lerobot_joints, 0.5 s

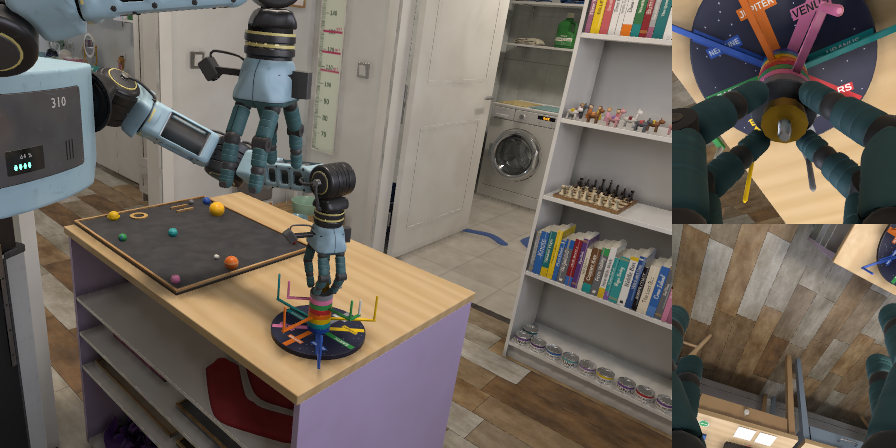R joints 128 4 -124 43 -44 100 122, 563 -93 1219, 0 0 -100, 0 100 0, 112, tips 19 -66 131, 19 66 131, -19 66 131, -19 -66 131. L joints 53 32 -47 75 -125 100 159, 555 244 896, -1 0 -100, -65 76 0, 17, tips 19 17 131, 19 -17 131, -19 -17 131, -19 16 131. Torso joints 724. Base. Camera 832 -709 1400, -25 90 -35, 95 29 9
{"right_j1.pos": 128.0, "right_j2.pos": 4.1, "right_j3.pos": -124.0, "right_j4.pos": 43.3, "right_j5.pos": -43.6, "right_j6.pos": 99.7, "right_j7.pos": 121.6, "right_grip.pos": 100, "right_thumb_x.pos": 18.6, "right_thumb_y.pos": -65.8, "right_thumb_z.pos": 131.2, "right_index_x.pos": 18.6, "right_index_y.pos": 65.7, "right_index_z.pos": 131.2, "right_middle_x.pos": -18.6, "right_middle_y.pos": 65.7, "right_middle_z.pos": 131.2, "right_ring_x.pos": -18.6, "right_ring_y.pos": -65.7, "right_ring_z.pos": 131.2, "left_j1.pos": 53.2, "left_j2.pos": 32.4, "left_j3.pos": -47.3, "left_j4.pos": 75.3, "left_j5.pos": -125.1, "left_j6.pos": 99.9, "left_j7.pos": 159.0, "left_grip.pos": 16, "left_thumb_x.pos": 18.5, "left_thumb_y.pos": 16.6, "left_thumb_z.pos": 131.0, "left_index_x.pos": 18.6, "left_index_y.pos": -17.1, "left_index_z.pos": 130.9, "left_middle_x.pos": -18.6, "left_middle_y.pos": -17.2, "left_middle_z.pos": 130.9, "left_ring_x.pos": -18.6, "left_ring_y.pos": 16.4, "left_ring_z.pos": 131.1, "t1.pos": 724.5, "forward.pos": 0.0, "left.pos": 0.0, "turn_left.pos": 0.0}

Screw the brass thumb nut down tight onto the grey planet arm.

{"right_j1.pos": 127.6, "right_j2.pos": 3.7, "right_j3.pos": -124.0, "right_j4.pos": 42.5, "right_j5.pos": -43.6, "right_j6.pos": 99.9, "right_j7.pos": 121.3, "right_grip.pos": 100, "right_thumb_x.pos": 18.6, "right_thumb_y.pos": -65.8, "right_thumb_z.pos": 131.2, "right_index_x.pos": 18.6, "right_index_y.pos": 65.7, "right_index_z.pos": 131.2, "right_middle_x.pos": -18.6, "right_middle_y.pos": 65.7, "right_middle_z.pos": 131.2, "right_ring_x.pos": -18.6, "right_ring_y.pos": -65.7, "right_ring_z.pos": 131.2, "left_j1.pos": 52.7, "left_j2.pos": 32.1, "left_j3.pos": -47.2, "left_j4.pos": 74.7, "left_j5.pos": -125.6, "left_j6.pos": 99.2, "left_j7.pos": 161.4, "left_grip.pos": 17, "left_thumb_x.pos": 18.5, "left_thumb_y.pos": 16.8, "left_thumb_z.pos": 131.3, "left_index_x.pos": 18.6, "left_index_y.pos": -17.3, "left_index_z.pos": 131.5, "left_middle_x.pos": -18.6, "left_middle_y.pos": -17.3, "left_middle_z.pos": 131.4, "left_ring_x.pos": -18.6, "left_ring_y.pos": 18.0, "left_ring_z.pos": 131.7, "t1.pos": 724.3, "forward.pos": 0.1, "left.pos": 0.0, "turn_left.pos": 0.0}
